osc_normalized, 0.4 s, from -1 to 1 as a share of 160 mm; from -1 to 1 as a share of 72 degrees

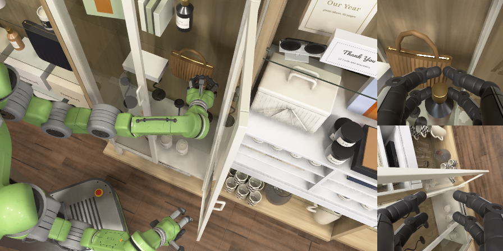R 478 -317 980, 62 21 -76, -66 -39 -64, 38, tips 18 -27 147, 18 27 147, -18 27 147, -18 -27 146. L 715 94 1163, 48 78 -41, 85 -52 0, 1, tips 18 11 143, 18 -6 142, -18 -18 146, -18 17 146. Camera 385 -517 2237, 18 39 -90, 93 -36 3

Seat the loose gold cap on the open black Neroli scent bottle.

[0.000, 0.000, 0.000, 0.000, 0.000, 0.000, 0.40, 0.000, 0.000, 0.000, 0.000, 0.000, 0.000, 0.000, 0.000, 0.000, 0.000, 0.000, 0.000, 0.000, 0.000, 0.000, 0.000, 0.000, 0.000, 0.32, 0.000, 0.124, 0.022, 0.000, -0.152, 0.027, 0.000, -0.158, 0.035, 0.000, 0.164, 0.034]
